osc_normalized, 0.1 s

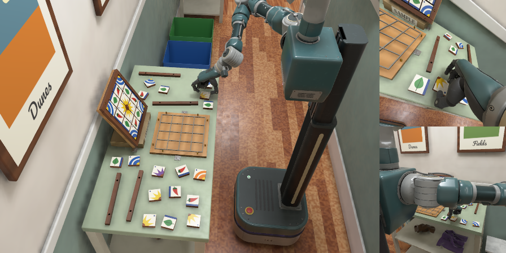R 405 -120 28, 2 15 -99, 99 -10 1, 31, tips 16 15 108, 16 79 109, 6 44 74, -10 40 66, -22 39 60. Base. Camera 349 1054 1105, 7 -66 -74, -99 -10 0

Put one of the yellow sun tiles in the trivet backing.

[-0.001, -0.013, -0.047, 0.000, 0.000, 0.000, 0.34, 0.000, 0.000, 0.000, 0.000, 0.000, 0.000, 0.000, 0.000, 0.000, 0.000, 0.000, 0.000, 0.000, 0.000, 0.000, 0.000, 0.000, 0.000]
